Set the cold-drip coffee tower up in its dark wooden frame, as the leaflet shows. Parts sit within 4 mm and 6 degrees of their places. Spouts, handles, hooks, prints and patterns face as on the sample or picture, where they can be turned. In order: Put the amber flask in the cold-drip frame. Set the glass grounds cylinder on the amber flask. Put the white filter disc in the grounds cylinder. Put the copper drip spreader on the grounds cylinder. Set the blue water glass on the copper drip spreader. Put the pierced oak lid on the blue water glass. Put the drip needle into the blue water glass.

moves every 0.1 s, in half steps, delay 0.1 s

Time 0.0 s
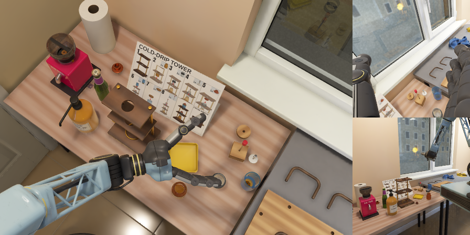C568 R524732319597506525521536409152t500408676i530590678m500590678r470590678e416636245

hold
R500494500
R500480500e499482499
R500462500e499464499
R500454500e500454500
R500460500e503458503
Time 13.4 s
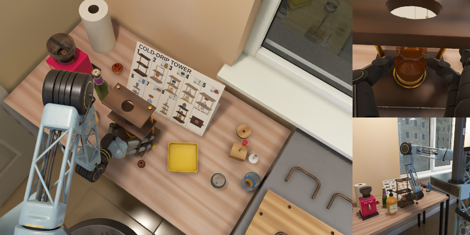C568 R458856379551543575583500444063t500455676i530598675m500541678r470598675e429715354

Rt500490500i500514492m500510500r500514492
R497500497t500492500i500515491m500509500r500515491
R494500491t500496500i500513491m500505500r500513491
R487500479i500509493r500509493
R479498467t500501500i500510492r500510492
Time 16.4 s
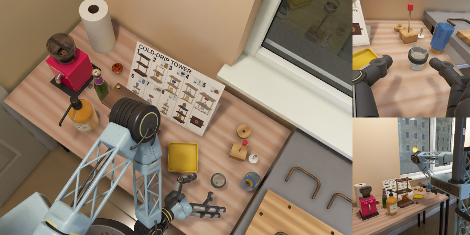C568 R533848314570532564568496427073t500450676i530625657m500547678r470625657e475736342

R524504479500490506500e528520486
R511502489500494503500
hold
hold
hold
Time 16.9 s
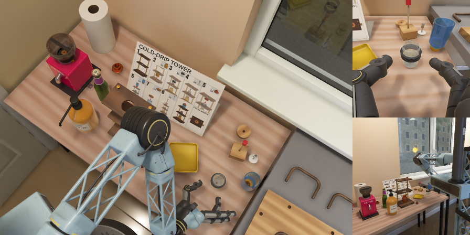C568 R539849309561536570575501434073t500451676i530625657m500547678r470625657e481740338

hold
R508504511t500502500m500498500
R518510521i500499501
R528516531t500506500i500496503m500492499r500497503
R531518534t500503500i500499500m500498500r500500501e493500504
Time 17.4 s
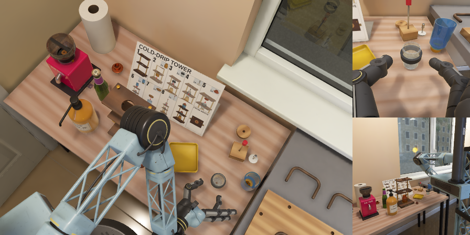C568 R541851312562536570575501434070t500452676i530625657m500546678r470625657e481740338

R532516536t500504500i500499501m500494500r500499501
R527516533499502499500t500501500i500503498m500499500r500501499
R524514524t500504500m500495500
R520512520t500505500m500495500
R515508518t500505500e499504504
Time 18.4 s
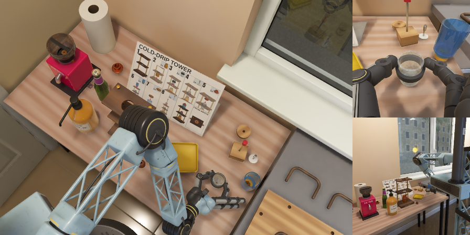C568 R551856323562536570574500433049t500462676i530625657m500534678r470623659e479740339

Rt500506499i500497503m500490498r500499500
Rt500510497i500493506m500483495r500495504
Rt500511497i500491508m500482495r500492507
Rt500513497i500492507m500482495r500493505
R500498500i500492506r500495504
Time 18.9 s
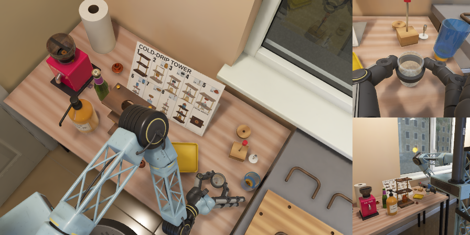C568 R550856323562536569574500433045t500464675i530618663m500532677r470615666e479740339

R500484500i500492506r500495503
R496468501500502500500i500494504r500493504
R482454507500510500500e473444513
R465450512500518500500r500494504e455432519
R452448519500524500500i500497502r500493504e440422522
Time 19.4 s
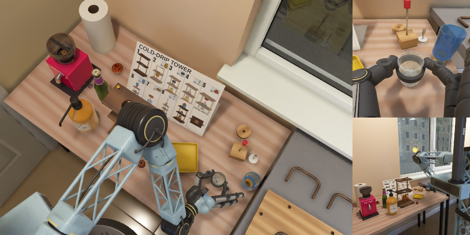C568 R549851323564536568573500431045t500464676i530608670m500532678r470606671e477734340

R442452518500526500500e436418521
R429464514500526500500i500496502r500498501e429434522
R415478511500524500500i500499501r500498501
R401492505500520500500
R393502499500516500500i500499501e433492524
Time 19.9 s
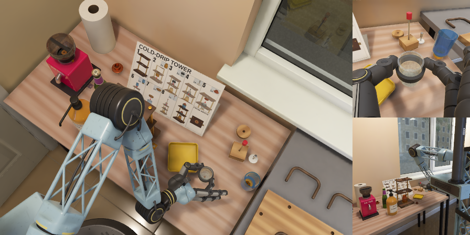C568 R531840327578536551555500416045t500464676i530605672m500532678r470600675e458715346

R391512495500512500500i500502499e431516526
R391518492500508500500
R393524491500506500500
R394526489e439544524
R393522496500502500500
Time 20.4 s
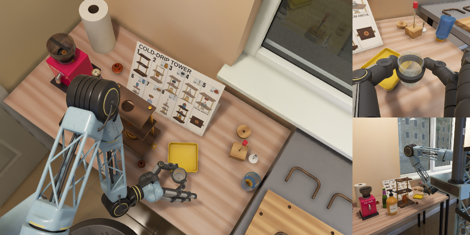C568 R503844325582536544547500412045t500464676i530606672m500532678r470599675e442720353

R391514503499504499500
R394500518
R398488530501502499500
R403474545e429454499
R411466552500502500500e435436491
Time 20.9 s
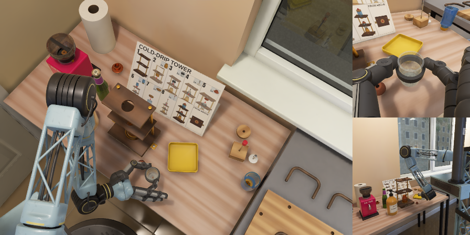C568 R476845329584536542545499411045t500464676i530606672m500532678r470599675e424718355

R418458559e445422484
R426452565e453416478
R433446569501500501500
R437442570
R443442573
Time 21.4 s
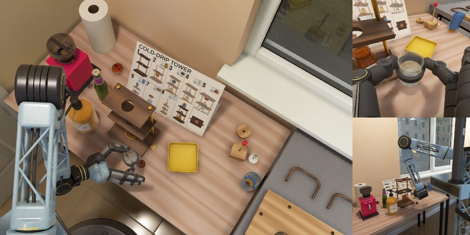C568 R457834343584536541544499410045t500464676i530606672m500532678r470599675e414701351

R447440575
R450438575500500500500
R456438572
R464446563
R471456554
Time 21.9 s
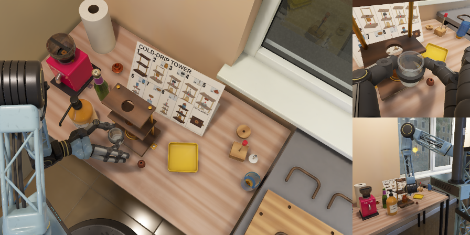C568 R443817363584536540544499410044t500464676i530606672m500532678r470599675e408679340

R479466538
R486476525
R493488513
hold
hold
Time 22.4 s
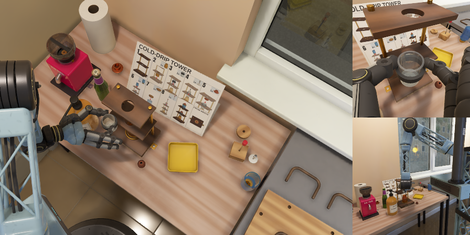C568 R438811371584536541544499410044t500464676i530606672m500532678r470599675e408674337

hold
R514500506
R527500513
R539500517
R544500519
R544500522
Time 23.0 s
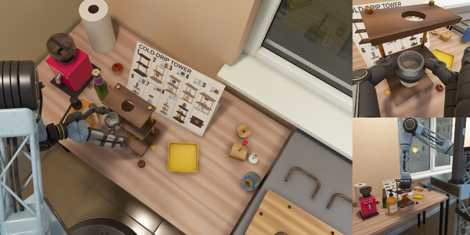C568 R444811374584536541544499410044t500464676i530606672m500532678r470599675e412674337

R545500523500500503500
R544500522
R544500519
R535500516
R527500513
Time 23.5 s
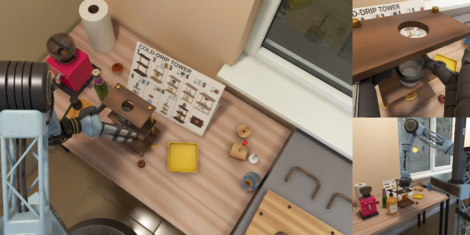C568 R454811379584537541544500410044t500464676i530606672m500532678r470599675e417674337

R514500506
hold
R500500500
hold
hold
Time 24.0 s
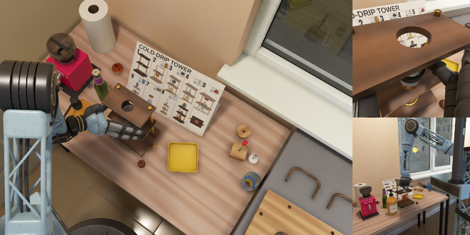C568 R458811381584537541544500410044t500464676i530606672m500532678r470599675e420674337

R500504497
R499510496
R500514497
R501516499
R500518500
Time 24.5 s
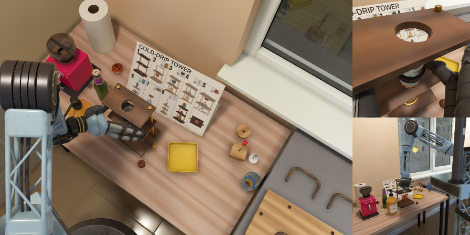C568 R458814380584537541544500410044t500464676i530606672m500532678r470599675e420676338

R499522499
R500526500
R501528499
R501528499
R500528500
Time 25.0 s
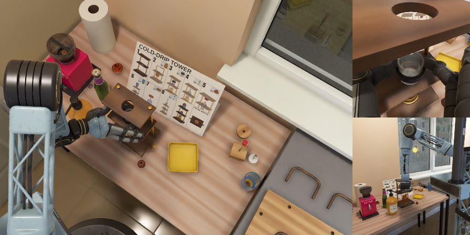C568 R458820380584537541544500410044t500464676i530606672m500532678r470599675e419681341

R500524500
R499518499
R499510499
R500502500
hold
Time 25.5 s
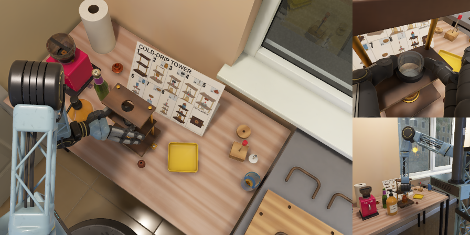C568 R458825380584537541544500410044t500464676i530606672m500532678r470599675e419686344

hold
Rt500506499i500501499m500491498
R500498500t500499500i500501500m500499500
Rm500501500
Rt500499500i500501499
Rm500501500
Rt500499500
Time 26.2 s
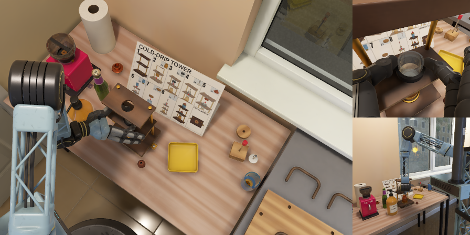C568 R458824380584537541544500410049t500462676i530605672m500534678r470599675e419686344

Rt500495500i500502499m500505500r500502499
Rt500491500i500510493m500509500r500513492
R497498497t500493500i500513490m500508500r500516490
R492498494t500497500i500511492m500504500r500515490
R477500489i500510492r500514489
R466500483i500507494r500511491
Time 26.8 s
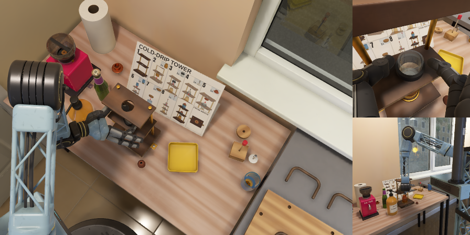C568 R456824379584537541544500410063t500455676i530620661m500542678r470616664e418686344

R451498476i500504496
R444496471i500504496r500504496
R446494474r500502498
R456490481499498501500
R463472491496496501500
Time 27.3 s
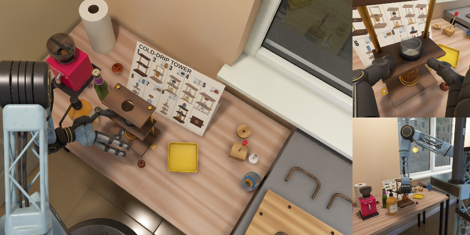C568 R443823373583537541545500411063t500455676i530620661m500542678r470624657e411685344

R462452498493492501500t500502500i500504496m500498500e479446470
R458430505490488501500t500505500m500495500
R455414511489486503500t500508500m500492500
R456404515489486503500t500511500m500489500
R460400517486484503500t500501500m500498500
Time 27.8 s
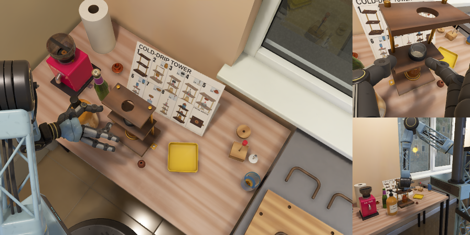C568 R432805375578542546554493416050t500462676i530620661m500535678r470624657e408666331

R466402517486482503500t500505499i500503497m500492498r500498502
R479408515486482503500t500502500i500505496m500499500r500501500
R501420510483478503500t500505500m500496500
R527430507479474504500
R552442502477472505500t500502500m500496500r500499501
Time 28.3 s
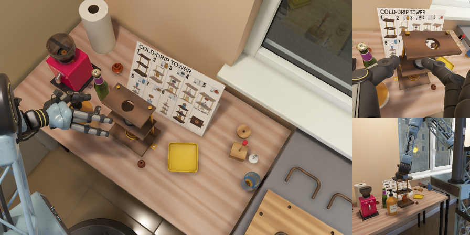C568 R428785378569550552566484427040t500466676i530622660m500530678r470625656e412647313

R572452496479470504500t500507499i500499501m500489498r500496504
R585466492479468504500t500500501i500502498m500501500r500499500
R595474491477468505500t500501501m500503501
R605482489477470505500t500499500r500503497
R610488487477470505500i500503497m500502501r500503497
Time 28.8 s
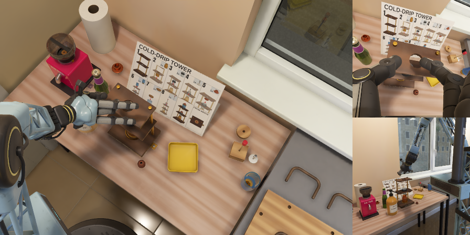C568 R451775377551564557585473455036t500469676i530622659m500528678r470620661e426629283

R613496487479470504500r500503497
R615498485479470504500r500503497
R615502485479470504500i500504496r500503497
R613504484482472504500r500503497
R606506485483476503500
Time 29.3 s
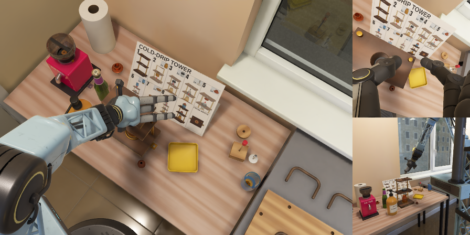C568 R479776373534577555594470484036t500469675i530622659m500529678r470618663e438627273

R596508487484478504500r500507494
R591508489486478503500
R593510487486480503500
R596512487484478501500r500503497
R602516487483478503500
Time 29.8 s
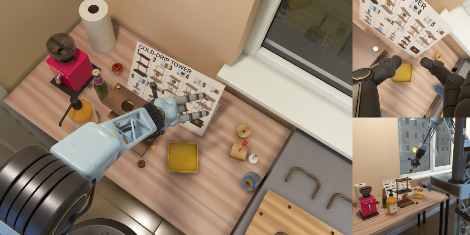C568 R501778369523584549596471505036t500469675i530622659m500529678r470624657e450630271

R608520487483476503500
R610524484483476503500
R610526484483476503500
R606530485483476503500
R605534487482476501500
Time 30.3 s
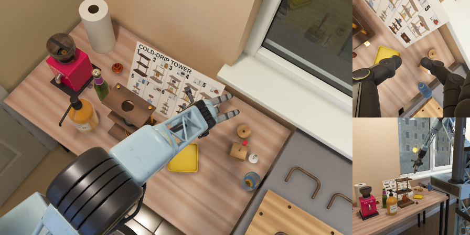C568 R531785365510592538592477533036t500469675i530622659m500529678r470625657e473641274

R605540484482478501500
R605544484483478500500
R601550485484478501500
R598554485484480501500
R593560484486480500500e569580522
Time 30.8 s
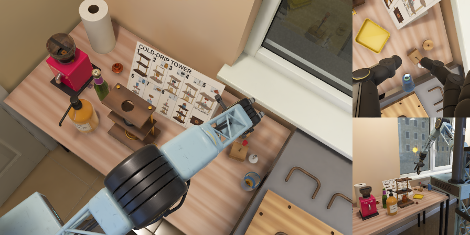C568 R557797360501597524583486553036t500469675i530622659m500529678r470625657e491659281

R589564485486480500500e565584523
R585570484486482500500e562588526
R581576485486484500500e555590530
R575582485486486497500e551594529
R571586486489486497500e545596526
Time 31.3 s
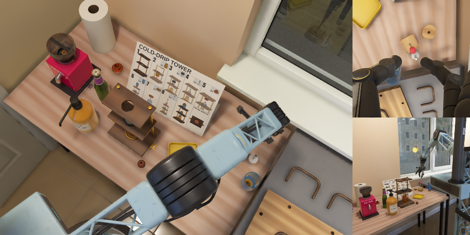C568 R579815356498599510574495567036t500469675i530622659m500529678r470625657e507682287

R562588486490488499500
R555588488492490497500
R544582488492492497500
R533568490494494497500
R521550493497496497500
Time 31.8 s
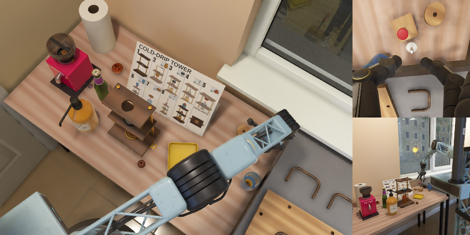C568 R592836352497600502567500574036t500469675i530622659m500529678r470625657e516706293

R516532496497498497500
R507514499
hold
R500498500501500499500
hold
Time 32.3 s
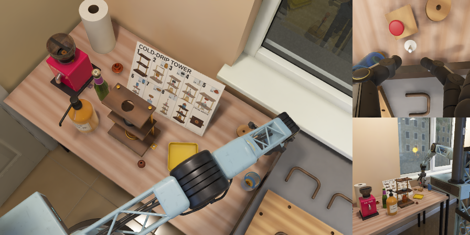C568 R594840352498600501567500575036t500469675i530622659m500529678r470625657e517710294

hold
R500514500t500501501i500503497m500497500
R500530497t500500501m500498499
R500546497t500504499i500501499m500493498r500498502
R501550496t500502500i500503497m500498500r500501500
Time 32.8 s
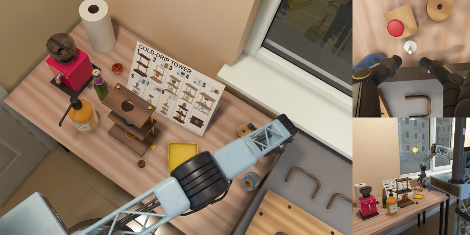C568 R595844352499600501567500575034t500469676i530621660m500527678r470625657e517712294

R500550497t500502499m500499500r500500501
R500544497t500505499i500501499m500494499r500497503
R500538500t500502500i500504496m500498500r500500499
R500530500t500504501m500497501r500501499
R500526500t500503501m500498501
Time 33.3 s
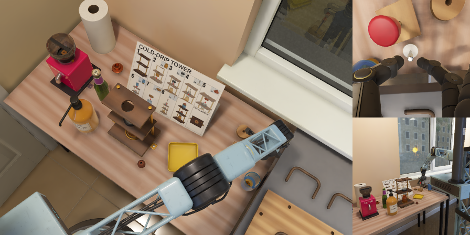C568 R595856352498600501567500575024t500474675i530620661m500522677r470623658e519722295

R499522499t500504501m500496501
R500512500t500505500m500495500
R500504500t500506500m500495500
Rt500506500m500494500
Rt500505500m500495500
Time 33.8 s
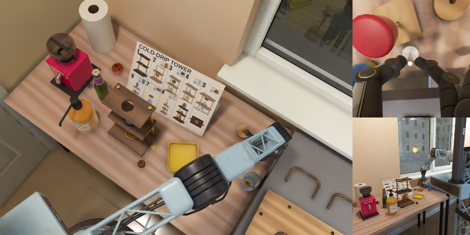C568 R595860351499600501566500575012t500480676i530620661m500516678r470625657e520724295

Rt500502500m500499500
Rt500504498i500504497m500493497r500498502
Rt500508496i500499500m500487494r500493506
Rt500512495i500495504m500482492r500493506
R500496500i500492506r500492506
R499482499i500492506r500492506
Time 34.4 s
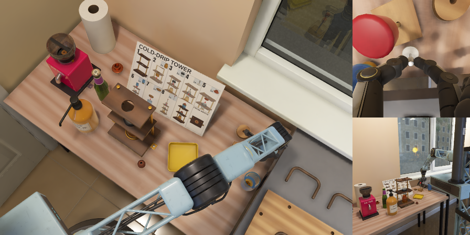C568 R595860351499600501566500575008t500483675i530619662m500514678r470620661e520724295

R497464497500502500500i500492506r500492506
R493446493500504500500i500492505r500492505
R485436487500508500500i500492505r500492505
R478426480500510500500i500493504m500482492r500492505
R472416477499514501500i500493504r500492505
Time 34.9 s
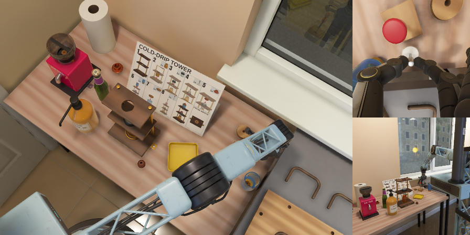C568 R593850350499600502569499573008t500483675i530607670m500514678r470608670e518714294

R466412474499516501500i500494503r500492504
R458416474499518501500i500495503
R438424474499524501500i500496502
R420434475499530501500i500496502r500496502
R403450478499536501500i500498501
